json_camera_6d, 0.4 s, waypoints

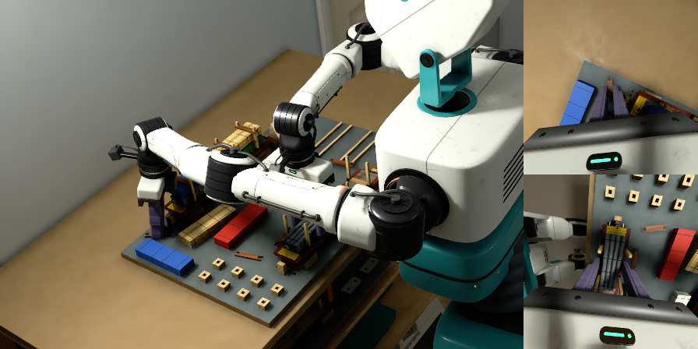R 98 102 1768, 15 80 58, -78 -27 57, 53. L -230 123 1896, -3 79 61, 11 -60 79, 12. Base. Camera 1203, -15 -80 -58
{"right": {"position": [0.098, 0.102, 1.768], "rotation": [-0.612, 0.538, -0.579, -0.776, -0.270, 0.569], "gripper": 0.053}, "left": {"position": [-0.230, 0.123, 1.896], "rotation": [-0.994, -0.087, 0.069, 0.108, -0.603, 0.791], "gripper": 0.012}, "base": [0.000, 0.000, 0.000]}

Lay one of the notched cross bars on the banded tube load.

{"right": {"position": [0.096, 0.057, 1.747], "rotation": [-0.629, 0.535, -0.564, -0.763, -0.283, 0.582], "gripper": 0.053}, "left": {"position": [-0.225, 0.090, 1.866], "rotation": [-0.991, -0.100, 0.085, 0.128, -0.603, 0.787], "gripper": 0.000}, "base": [0.000, 0.000, 0.000]}
